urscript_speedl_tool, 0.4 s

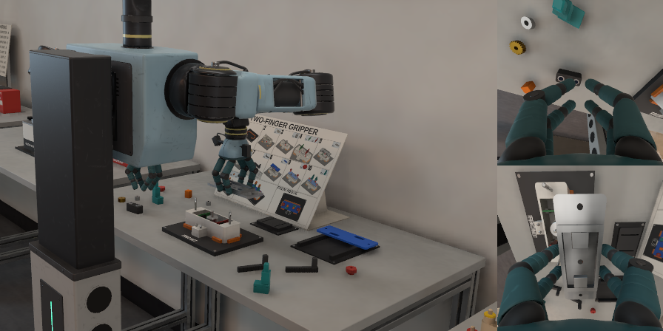R -21 462 1588, 0 100 0, 74 0 67, 52, tips 19 -34 130, 19 35 131, -19 35 131, -19 -34 131. L -296 517 1758, -7 99 -15, 91 0 -42, 13, tips 18 14 131, 19 -15 131, -19 -14 131, -19 15 132. Base. Camera 1422, 1 25 97, 100 -4 0

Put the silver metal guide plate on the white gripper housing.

speedl(in_tool([0.024, -0.017, 0.062, 0.00, 0.00, 0.00]), a=5) # right
rq_move(170) # right
set_thumb([0.000, 0.000, 0.000]) # right
set_index([0.000, 0.000, 0.000]) # right
set_middle([0.000, 0.000, 0.000]) # right
set_ring([0.000, 0.000, 0.000]) # right
speedl(in_tool([0.069, -0.182, 0.061, -0.06, -0.10, -0.22]), a=5) # left
rq_move(225) # left
set_thumb([0.000, 0.000, 0.000]) # left
set_index([0.000, 0.000, 0.000]) # left
set_middle([0.000, 0.000, 0.000]) # left
set_ring([0.000, 0.000, 0.000]) # left
set_base([0.000, 0.000, 0.000])
